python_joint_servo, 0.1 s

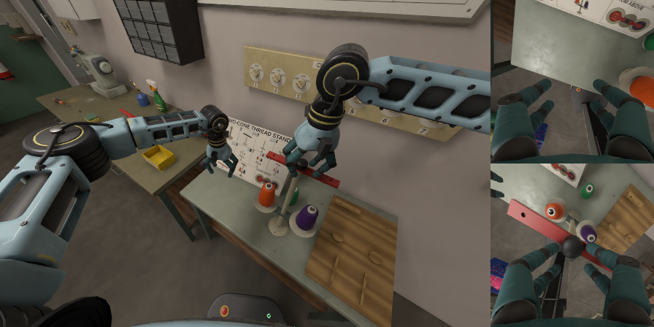R joints 116 40 -97 109 -69 93 -25, 418 -120 420, 0 0 -100, 6 -100 0, 38, tips 18 -27 131, 19 27 131, -19 27 131, -19 -26 131. L joints 91 29 -100 79 -87 80 -50, 540 129 248, 0 0 -100, -17 -98 0, 59, tips 19 37 131, 19 -38 131, -19 -37 131, -19 37 131. Torso joints 759. Base. Camera 134 6 730, 68 5 -74, 8 -100 0
right.servo_j([2.019, 0.702, -1.689, 1.904, -1.196, 1.621, -0.441])
right.gripper.move(0.038)
right.move_thumb(0.018, -0.027, 0.131)
right.move_index(0.019, 0.027, 0.131)
right.move_middle(-0.019, 0.027, 0.131)
right.move_ring(-0.019, -0.026, 0.131)
left.servo_j([1.590, 0.501, -1.754, 1.386, -1.520, 1.399, -0.866])
left.gripper.move(0.059)
left.move_thumb(0.019, 0.037, 0.131)
left.move_index(0.019, -0.038, 0.131)
left.move_middle(-0.019, -0.037, 0.131)
left.move_ring(-0.019, 0.037, 0.131)
torso.move(0.759)
base.move(0.000, 0.000, 0.000)

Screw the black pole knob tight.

right.servo_j([1.966, 0.730, -1.638, 1.897, -1.229, 1.660, -1.057])
right.gripper.move(0.037)
right.move_middle(-0.019, 0.026, 0.131)
right.move_ring(-0.019, -0.025, 0.131)
left.servo_j([1.589, 0.500, -1.754, 1.385, -1.521, 1.398, -0.866])
left.gripper.move(0.058)
left.move_index(0.019, -0.037, 0.131)
left.move_middle(-0.019, -0.036, 0.131)
